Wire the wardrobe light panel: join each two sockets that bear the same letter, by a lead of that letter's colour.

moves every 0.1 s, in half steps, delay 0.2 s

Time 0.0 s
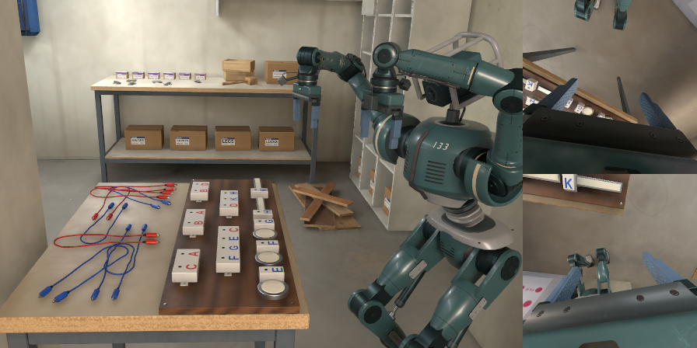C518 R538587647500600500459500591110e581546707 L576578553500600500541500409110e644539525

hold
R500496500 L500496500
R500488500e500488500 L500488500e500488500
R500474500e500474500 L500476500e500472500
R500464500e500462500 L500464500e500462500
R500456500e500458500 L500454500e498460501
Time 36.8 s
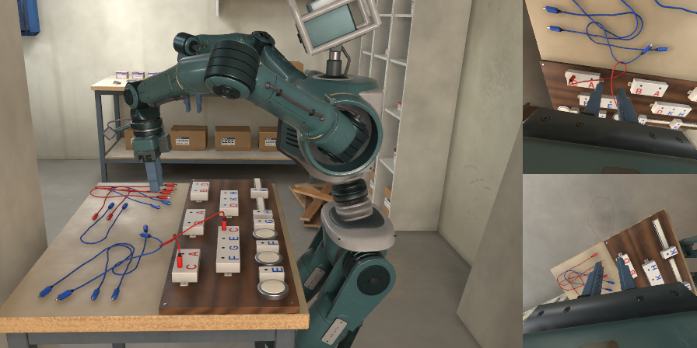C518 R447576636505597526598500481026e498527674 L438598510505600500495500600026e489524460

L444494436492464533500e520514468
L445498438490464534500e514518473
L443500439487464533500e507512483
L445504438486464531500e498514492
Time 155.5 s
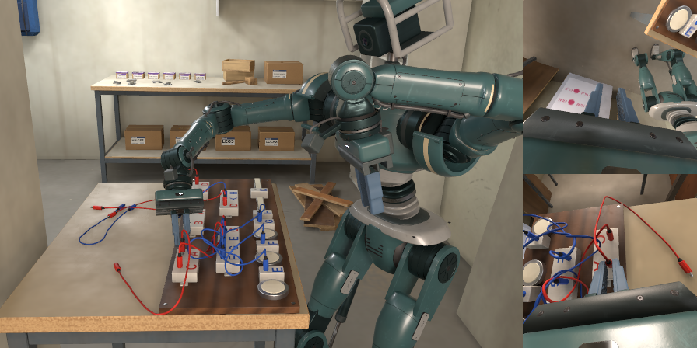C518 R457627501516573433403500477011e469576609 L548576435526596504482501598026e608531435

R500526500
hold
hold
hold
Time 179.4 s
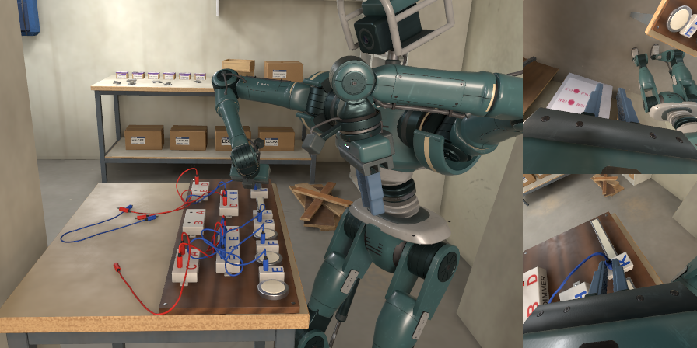C518 R498629610515565575598500480011e473555631 L548576435526596504482500598026e608531435

R501500502500500500515
R501498502
hold
hold
R498498496
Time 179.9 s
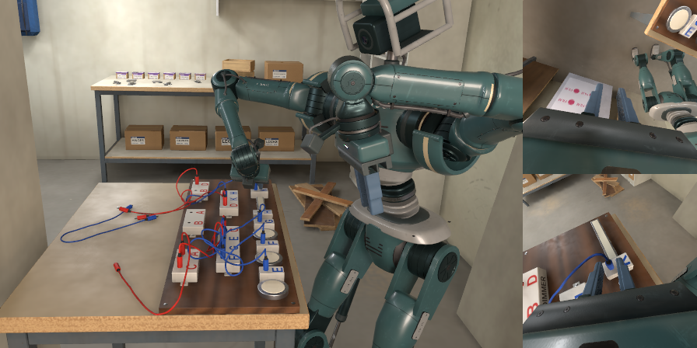C518 R498629611515565575598500480026e473555632 L548576435526596504482501598026e608531435

R494494483
R489486470
R481472458498502501500
R470456452496504500500
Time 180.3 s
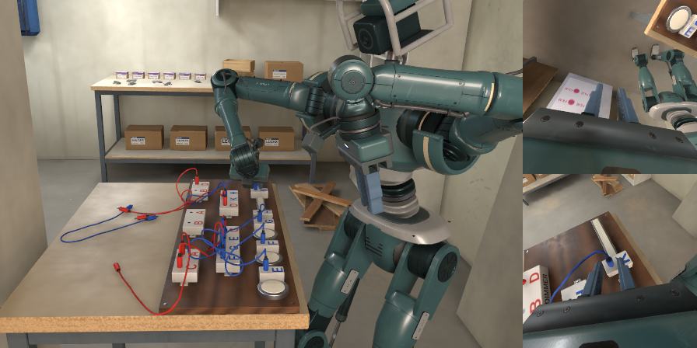C518 R496627607515565575598500480026e472554629 L548576435526596504482501598026e608531435

R456444457487510502500
R445436465479518506500
R440436474471526510500e528470557
R437442480468530511496
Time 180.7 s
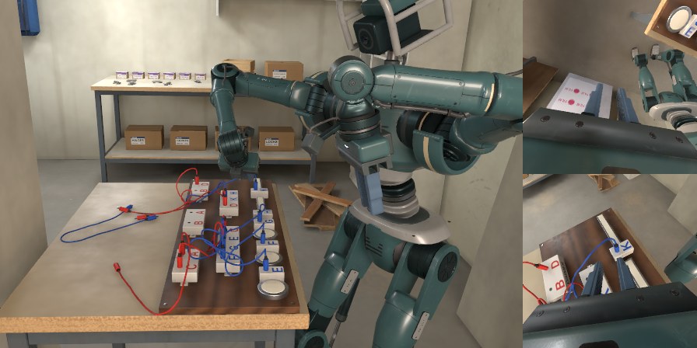C518 R487615598519572567596500472026e474548631 L548576435526596504482500598026e608531435

R433450482467532514500
R429456484468532516500
R425464484470530520500
R420470484470530521500
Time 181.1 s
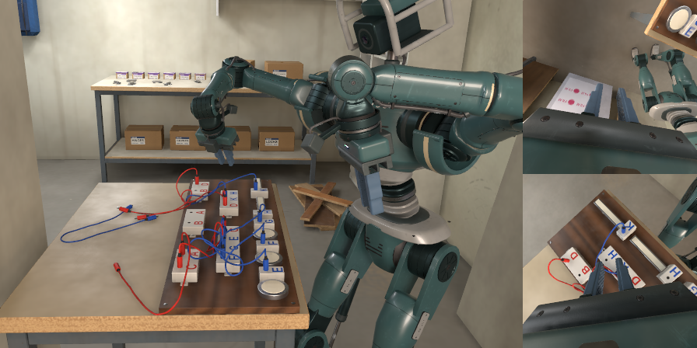C518 R472603594524588540587500450022e480546643 L548576435526596504482500598026e608531435

R419476484471530523500
R419482484472530525500
R419486484473530527500
R419488484476530528500e507500510
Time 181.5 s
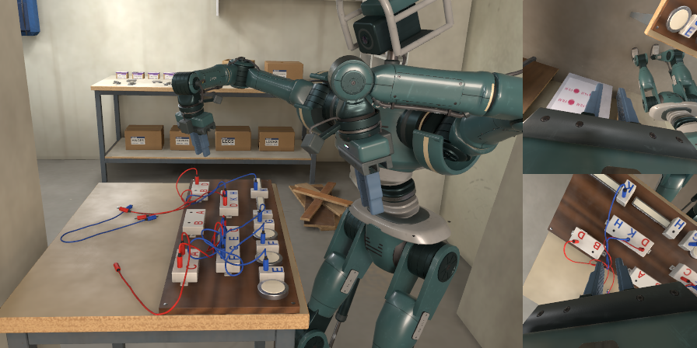C518 R454598590514598514572500431022e483547648 L548576435526596504482500598026e608531435

R419494484477530529500e506500508
R419496484477530531500e506502508
R419500484480530532500
R419504484483532533500
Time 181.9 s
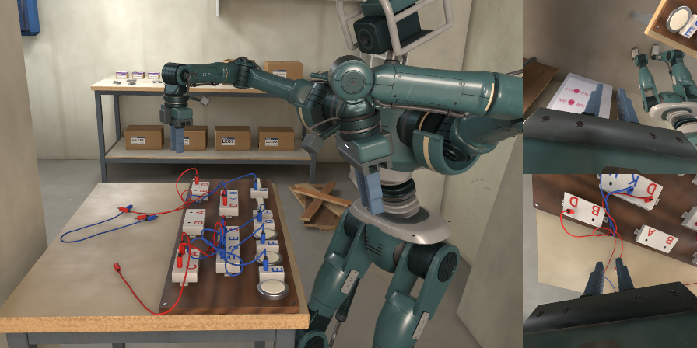C518 R436596587493600495554500416022e485547650 L548576435526596504482500598026e608531435

R420508486486532534500
R421512485486530536500
R425520484487530538500
R430530485492530538500
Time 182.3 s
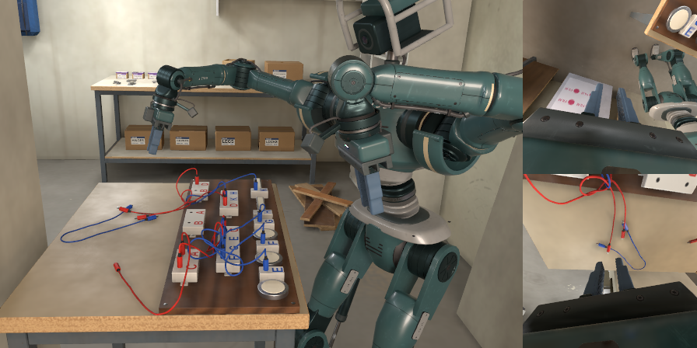C518 R418597584466593488532500405022e484549649 L548576435526596504482501598026e608531435

R438544488494530537500
R450558489494530537500e480510474
R466576490497528535500e478514469
R479586493500524531500e475524463
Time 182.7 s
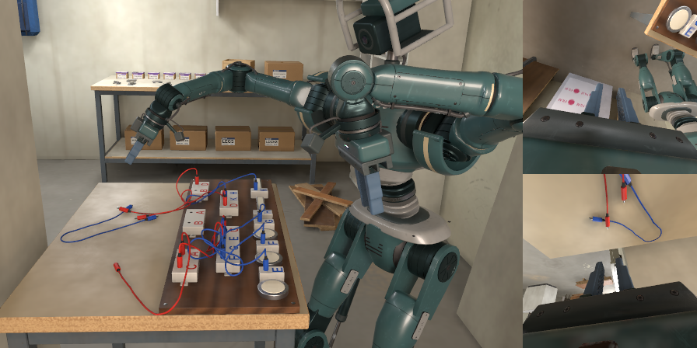C518 R404606581440579495509500400022e480551644 L548576435526596504482501598026e608531435

R489582496499514521500e480524470
R496568497498506510500
R500550500
R502534499
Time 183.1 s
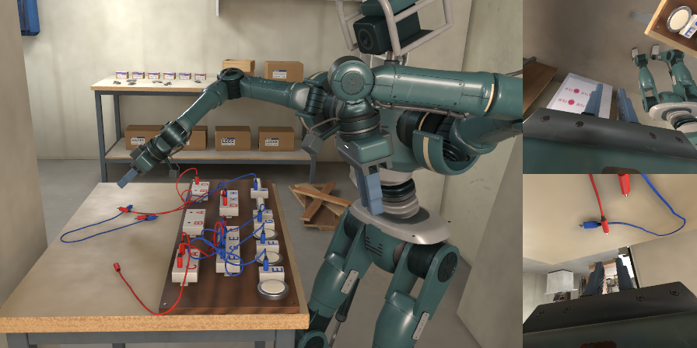C518 R400623580427569503496500400022e476555638 L548576435526596504482501598026e608531435

R502518499
hold
hold
hold
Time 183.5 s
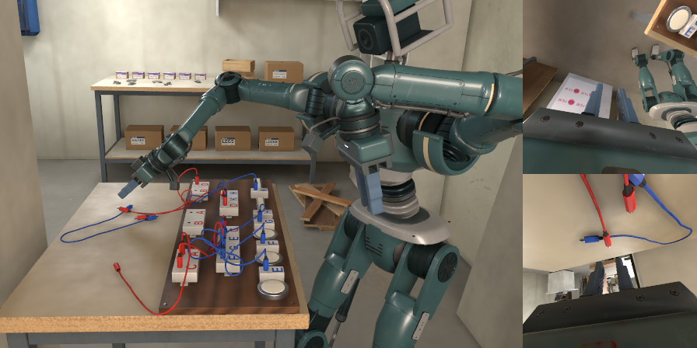C518 R400627580427569503496500400022e475557637 L548576435526596504482501598026e608531435

R496512500501500502500
R493528499500500504500
R492538497501500506500
R491536500502500508500
R495530498499500507500
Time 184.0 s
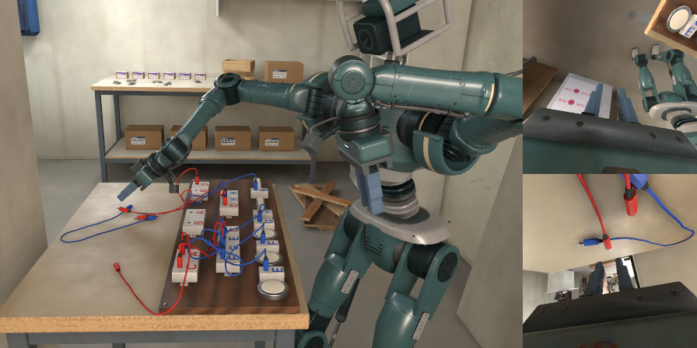C518 R399631580426567503496500400022e474559634 L548576435526596504482501598026e608531435

R497522499499500507500
R500512491500496504500
R501506484502492504500e495496489
R502502477500490504500e497498490
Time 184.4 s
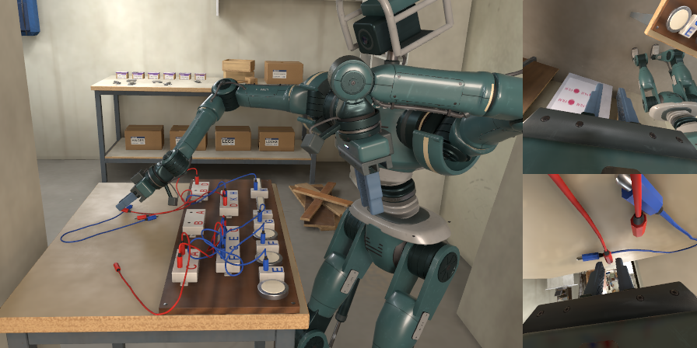C518 R398637580422563503496500400022e473563632 L548576435526596504482501598026e608531435

R503498474500488504500
R507496488499486503500
R511492499500486500500
R512486507500490500500e513500531
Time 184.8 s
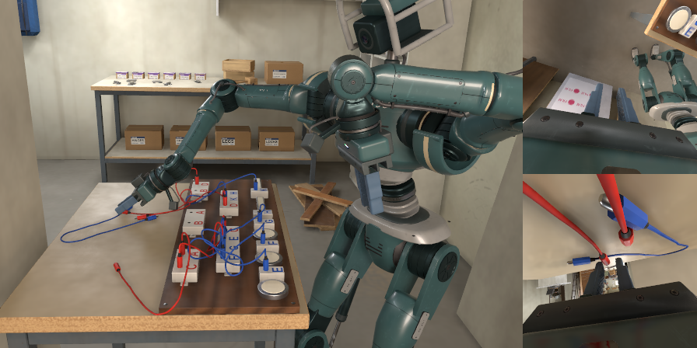C518 R399638575420560496505500400022e473562632 L548576435526596504482501598026e608531435

R517486507500494500500e516508532
R512492505e511506522
Re503500505
hold
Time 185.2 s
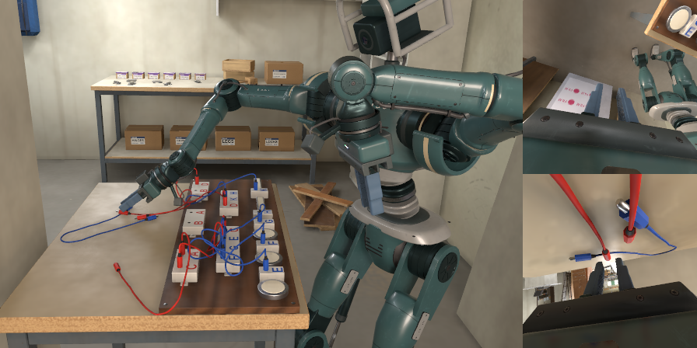C518 R402635576421560491511500401022e476563638 L548576435526596504482501598026e608530435

hold
R499506503500504500497
R497514504500508500497
R497522504500506500500
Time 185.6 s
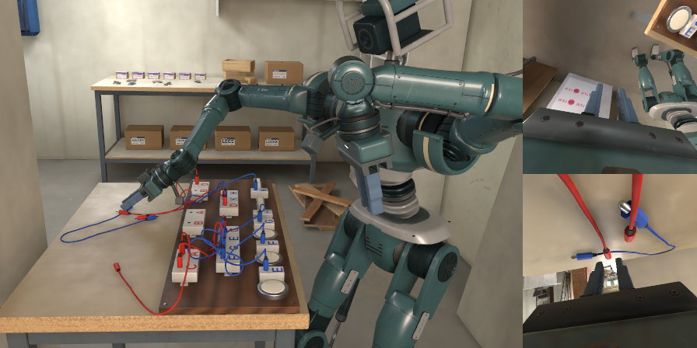C518 R402635576421560491511500401022e475563637 L548576435526596504482500598026e608531435

R498522501
R501520502
R500512500500500500488
R501508502
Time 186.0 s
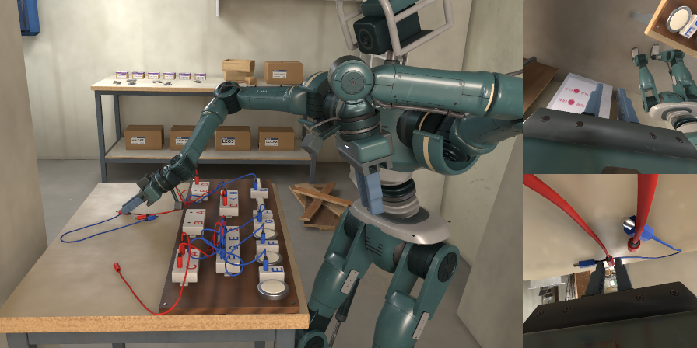C518 R401639577420560494507500400019e474565635 L548576435526596504482501598026e608531435

hold
hold
R499504503
R499488503
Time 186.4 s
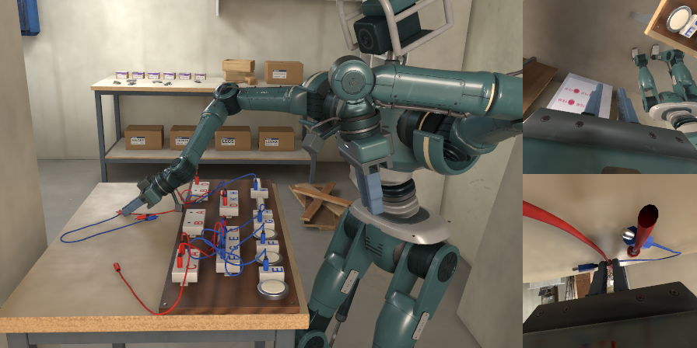C518 R401640576420560494508500400011e474566635 L548576435526596504482501598026e608531435

R500470504501502497500
R501448502501502493500e504470513
R501436502501502484500e506458513 Le498498501
R502432504503506470500
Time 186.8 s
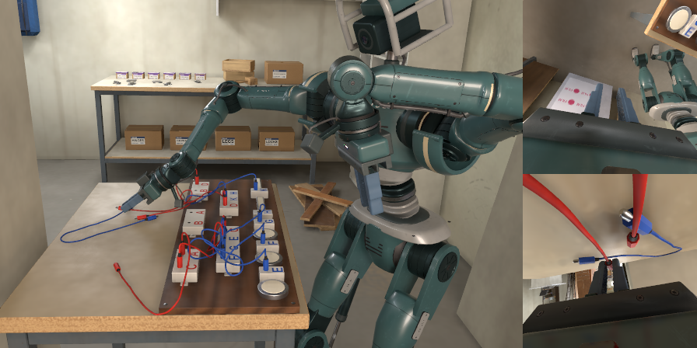C518 R402634577422562495506500400011e475562637 L548576435526596504482501598026e608531435

R505436506504508458500
R512438510501508453500
R521444514500508451500
R532454520500508451500
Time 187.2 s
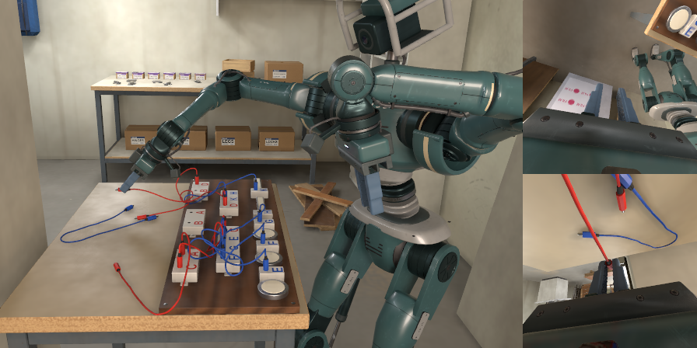C518 R403619579443582499502500400011e476553638 L548576435526596504482500598026e608531435

R541466524501508453500
R549478527499506453500
R553486530498506452500
R554492533498508452500
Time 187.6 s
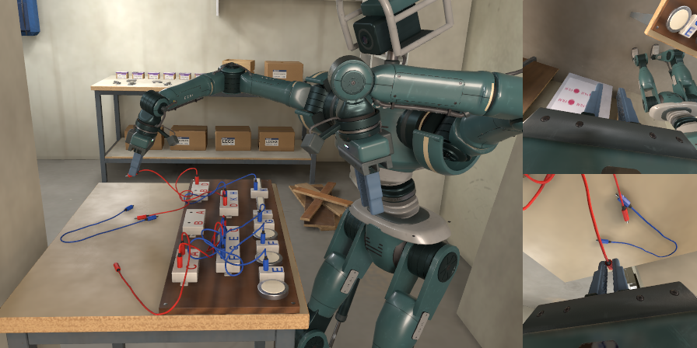C518 R412611584476597501497500400011e476550638 L548576435526596504482501598026e608531435

R556496532498508452500
R557500534497508453500
R557500534497508453500
R557504534496508451500
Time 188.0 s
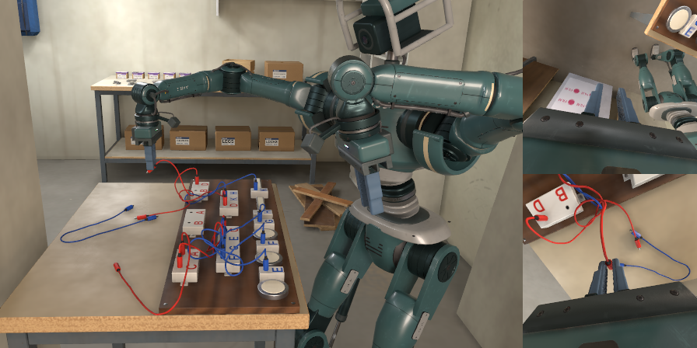C518 R424610591512599499492500400011e476551638 L548576435526596504482500598026e608531435

R557506534496508451500e499506498
R559508533495508453500
R558510532495506453500
R560520535495506453500
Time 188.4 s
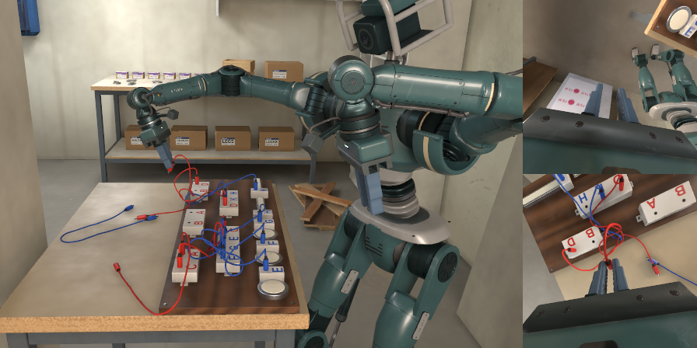C518 R437611598547588493486500401011e476553639 L548576435526596504482500598026e608530435

R556530532494508456500
R544542525494506470500
R528548515496502482500
R512542507
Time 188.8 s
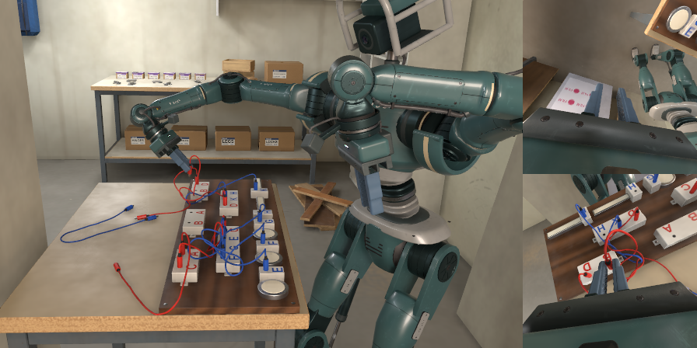C518 R450619605572568486481500402011e477559640 L548576435526596504482501598026e608530435

R504532503
R501518502
R500506500
hold
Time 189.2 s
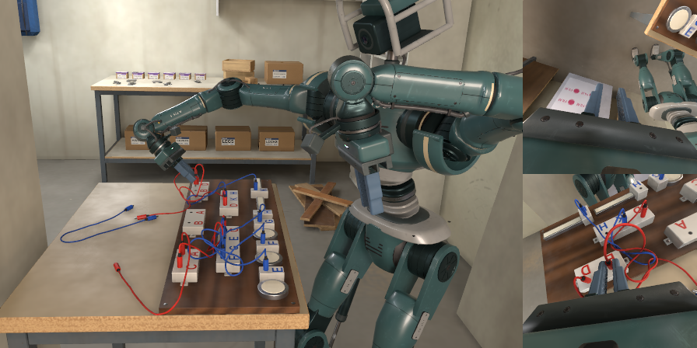C518 R451624606573566486481500402011e476562639 L548576435526596504482501598026e608530435

hold
R500504500
R500506500
R500504500
hold
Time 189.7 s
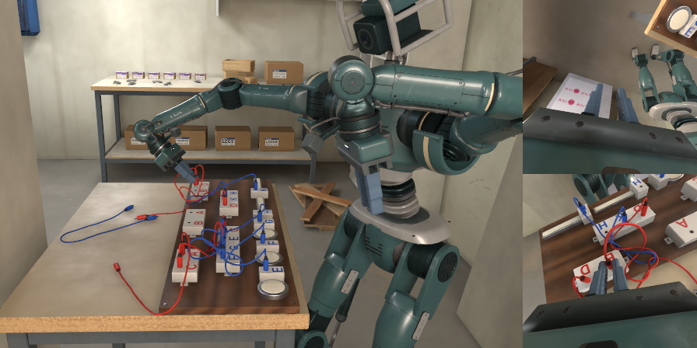C518 R451625606573567486481500402011e476562639 L548576435526596504482501598026e608530435

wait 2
R503500496
R503500492
R502504495
R501508497
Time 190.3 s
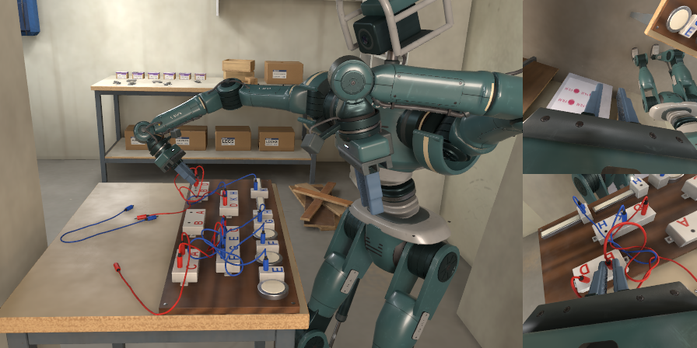C518 R451625605573567486481500402011e476562639 L548576435526596504482501598026e608530435

R502510499
R500510500
R500512500
R500512500
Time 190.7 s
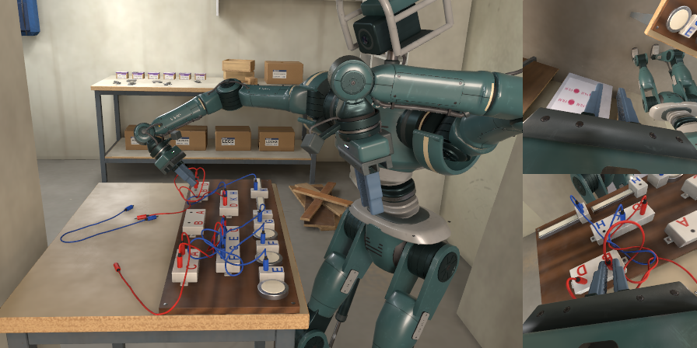C518 R451627605573567486481499402011e476563638 L548576435526596504482501598026e608530435

R500514500
R501518502
R501520502
R501520502
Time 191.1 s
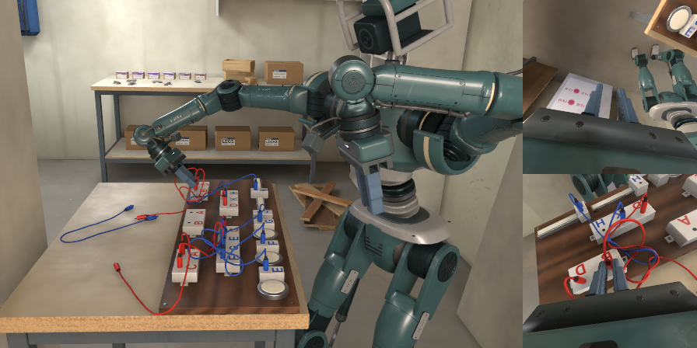C518 R451628605573566486481499402011e475564637 L548576435526596504482501598026e608530435

R501518502503500501500
hold
hold
R501510502501500502500
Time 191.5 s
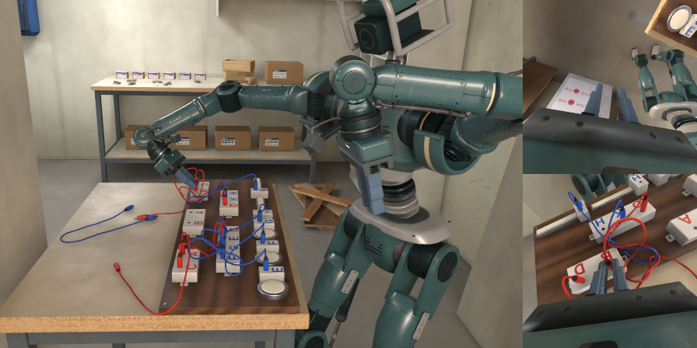C518 R451629605574565486481500402011e475564636 L548576435526596504482500598026e608530435

R501502502501500502515
R501500502
R500498500500500500500
hold
